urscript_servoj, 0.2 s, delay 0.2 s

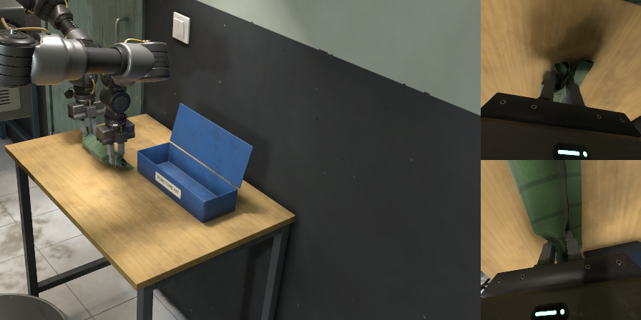R joints 81 -6 -117 86 -63 -9 89, 436 17 28, 2 0 -100, 100 7 2, 21. L joints 79 34 -117 111 -53 -19 75, 422 202 28, 3 -14 -99, 100 6 2, 21. Torso joints 810. Base. Camera -240 -1473 934, 55 69 -48, 81 -57 10
servoj([1.4093, -0.1107, -2.0483, 1.5061, -1.1010, -0.1500, 1.5517]) # right
rq_move(206) # right
servoj([1.3826, 0.5935, -2.0393, 1.9444, -0.9285, -0.3320, 1.3130]) # left
rq_move(207) # left
set_torso([0.810])
set_base([0.000, 0.000, 0.0000])

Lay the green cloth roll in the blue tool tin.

servoj([1.5309, -0.0669, -1.9851, 1.6569, -1.1640, -0.0926, 1.6475]) # right
rq_move(228) # right
servoj([1.5097, 0.5899, -1.9976, 2.0680, -1.0354, -0.2648, 1.4623]) # left
rq_move(227) # left
set_torso([0.811])
set_base([0.000, 0.000, -0.0002])
